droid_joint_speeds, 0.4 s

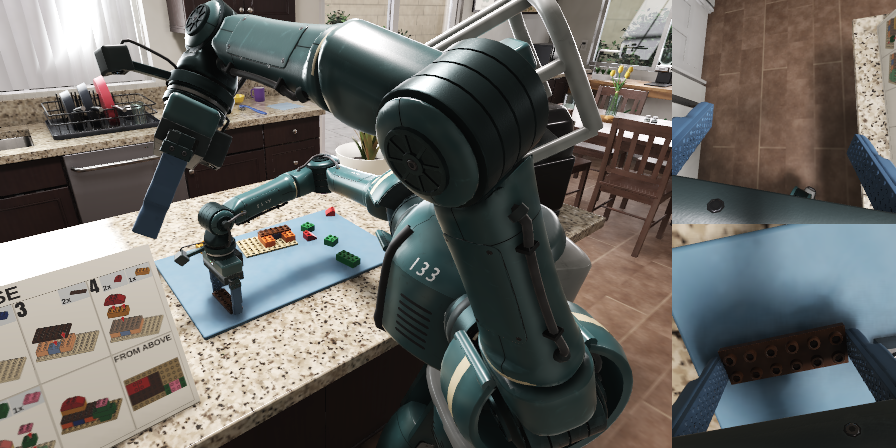R joints 77 67 -85 103 -96 84 5, 439 -343 30, 0 1 -100, 52 -85 -1, 95. L joints 156 5 -119 79 -61 104 -118, 433 96 451, 39 49 -78, 28 -87 -41, 110. Torso joints 437. Base. Camera 300 500 646, -13 -88 -46, -99 14 1

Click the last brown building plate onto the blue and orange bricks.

[0.09, 0.24, 0.11, 0.09, 0.11, 0.16, 0.44, 0.23, 0.00, 0.00, 0.00, 0.00, 0.00, 0.00, 0.00, 0.00, 0.000, 0.000, 0.000, 0.000]
